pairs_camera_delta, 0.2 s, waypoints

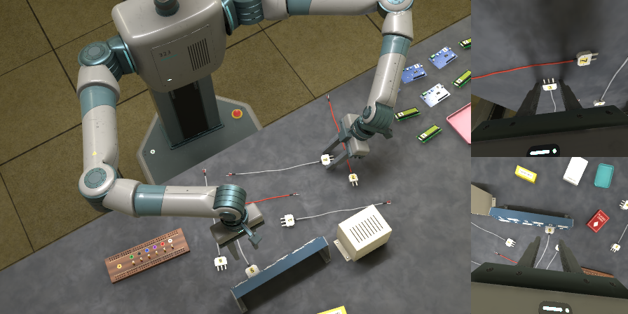R 25 249 1645, 15 55 82, -87 47 -16, 48. L 295 4 1938, -42 47 78, 15 88 -45, 48. Base. Camera 2573, -8 -44 -89

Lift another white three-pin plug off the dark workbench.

R: position x=+0 y=+0 z=+0 | L: position x=+0 y=+0 z=+0 grip=-40 | base forward=+0 left=+0 turn_left=+0.0
